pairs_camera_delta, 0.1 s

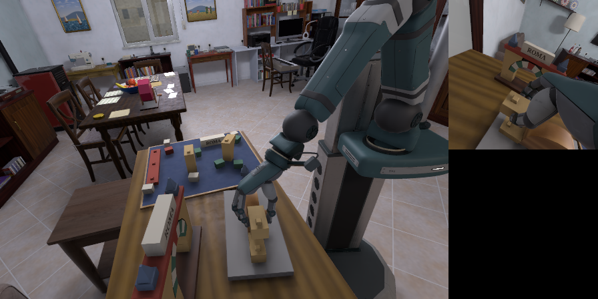R 77 165 515, 10 97 20, -100 10 0, 34, tips 16 21 124, 21 70 126, 4 70 125. Base. Camera 589, -9 -84 -53

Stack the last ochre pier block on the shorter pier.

position x=+3 y=+26 z=+21 rotation rx=+0.4 ry=+0.0 rz=+0.0 grip=-15 thumb thumb_x=+0 thumb_y=+20 thumb_z=-5 index index_x=-1 index_y=-13 index_z=-3 middle middle_x=+0 middle_y=-9 middle_z=-3 | base forward=+0 left=+0 turn_left=+0.0
